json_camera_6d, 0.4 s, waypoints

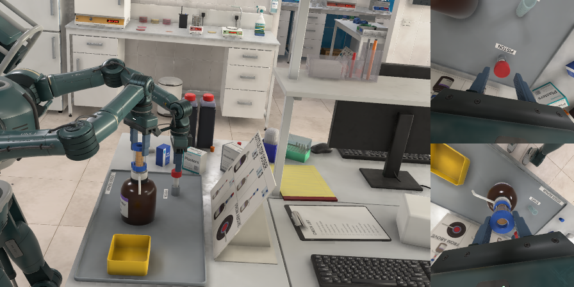R -237 17 1540, -9 91 40, -72 -33 61, 44. L -136 75 1751, -9 91 39, -18 -40 90, 53. Base. Camera 891, 9 -92 -39
{"right": {"position": [-0.237, 0.017, 1.540], "rotation": [-0.688, 0.235, -0.687, -0.721, -0.333, 0.608], "gripper": 0.044}, "left": {"position": [-0.136, 0.075, 1.751], "rotation": [-0.979, -0.012, -0.202, -0.180, -0.405, 0.897], "gripper": 0.053}, "base": [0.000, 0.000, 0.000]}

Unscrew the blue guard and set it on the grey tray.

{"right": {"position": [-0.238, 0.017, 1.538], "rotation": [-0.596, 0.266, -0.758, -0.799, -0.297, 0.524], "gripper": 0.040}, "left": {"position": [-0.135, 0.074, 1.751], "rotation": [-0.979, -0.012, -0.202, -0.180, -0.405, 0.897], "gripper": 0.053}, "base": [0.000, 0.000, 0.000]}
